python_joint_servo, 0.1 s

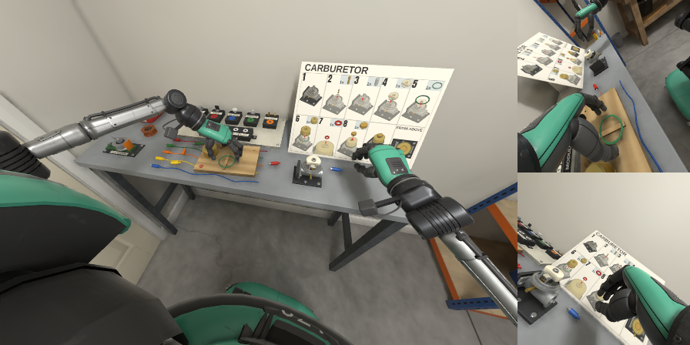R joints 15 44 -31 124 4 -33 40, 523 -96 105, 60 27 -75, 68 32 66, 8, tips 15 35 124, 21 58 125, 4 58 125, -12 59 122, -28 61 110. L joints 52 74 -56 96 112 -62 -62, 463 307 45, 1 -2 -100, -32 95 -2, 69, tips 15 -5 124, 24 -89 126, 7 -88 125, -10 -40 66, -21 -39 60. Torso joints 278. Base. Head 21 45. Camera 114 30 467, 59 26 -77, 36 -93 -3
right.servo_j([0.269, 0.774, -0.537, 2.172, 0.062, -0.569, 0.700])
right.gripper.move(0.008)
right.move_thumb(0.015, 0.035, 0.124)
right.move_index(0.021, 0.058, 0.125)
right.move_middle(0.004, 0.058, 0.125)
right.move_ring(-0.012, 0.059, 0.122)
right.move_little(-0.028, 0.061, 0.110)
left.servo_j([0.913, 1.287, -0.970, 1.674, 1.946, -1.089, -1.086])
left.gripper.move(0.069)
left.move_thumb(0.015, -0.005, 0.124)
left.move_index(0.024, -0.089, 0.126)
left.move_middle(0.007, -0.088, 0.125)
left.move_ring(-0.010, -0.040, 0.066)
left.move_little(-0.021, -0.039, 0.060)
torso.move(0.278)
base.move(0.000, 0.000, 0.000)
head.move(0.375, 0.790)

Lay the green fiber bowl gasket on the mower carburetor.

right.move_thumb(0.015, 0.036, 0.125)
left.servo_j([0.890, 1.280, -0.977, 1.663, 1.944, -1.066, -1.108])
left.gripper.move(0.068)
left.move_thumb(0.015, -0.006, 0.124)
left.move_little(-0.021, -0.039, 0.059)
